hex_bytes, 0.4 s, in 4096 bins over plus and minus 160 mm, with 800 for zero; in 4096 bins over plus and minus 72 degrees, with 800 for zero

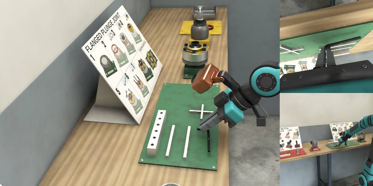R 142 584 764, -69 71 12, -17 0 -99, 5. Camera 1427, -4 51 86, 100 8 0

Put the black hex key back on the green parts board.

8838098727E67E97E4FFF
